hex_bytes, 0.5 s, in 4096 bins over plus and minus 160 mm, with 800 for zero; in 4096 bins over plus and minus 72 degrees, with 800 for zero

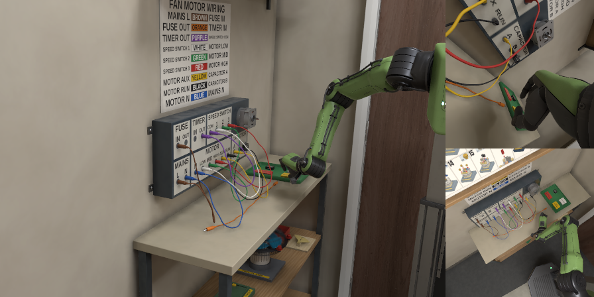R 270 561 1749, 1 75 67, -49 -58 65, 11, tips 17 28 107, 18 65 108, 6 44 74, -10 40 66. Base. Camera 647, 1 25 97, 100 -2 0

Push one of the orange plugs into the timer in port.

697B39C528275E64FFE24800800800800800800800800800800800800800800800
